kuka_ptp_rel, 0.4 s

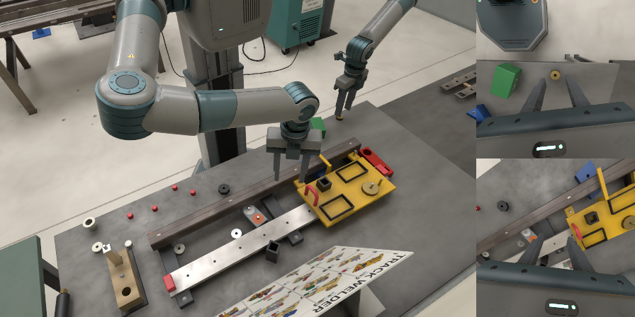R joints 87 29 -103 109 -98 76 -60, 549 -99 172, 1 1 -100, 62 78 1, 57. L joints 76 68 -125 136 48 -63 88, 327 344 50, 0 0 -100, -13 99 0, 49. Torso joints 829. Base. Camera 926 -448 835, -58 30 -76, 51 86 -5

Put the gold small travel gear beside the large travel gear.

R: PTP_REL {A1 1.30, A2 10.54, A3 -0.27, A4 8.91, A5 -0.73, A6 0.89, A7 -1.77}
L: PTP_REL {A1 -0.41, A2 0.01, A3 0.01, A4 -0.28, A5 -0.32, A6 0.27, A7 -0.04}
